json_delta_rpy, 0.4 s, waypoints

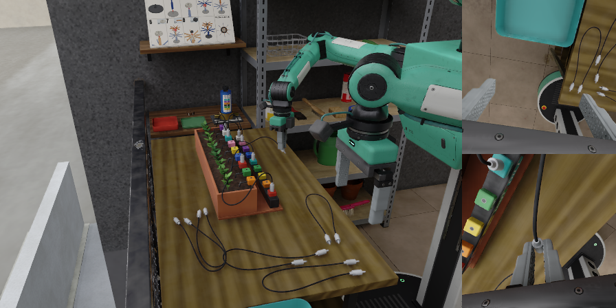R 464 -347 952, -1 10 -100, -72 -69 -6, 12. L 580 380 1201, 0 0 -100, 0 -100 0, 110. Base. Camera 902 882 1569, -17 -88 -45, -98 20 -2

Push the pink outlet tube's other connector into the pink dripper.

{"right": {"position": {"x": 54.4, "y": -32.6, "z": 60.0}, "rotation": {"roll": -12.4, "pitch": -12.7, "yaw": 6.4}, "grip": 0.00}, "left": {"position": {"x": -0.2, "y": 0.2, "z": -0.1}, "rotation": {"roll": -0.1, "pitch": -0.1, "yaw": 0.0}}}
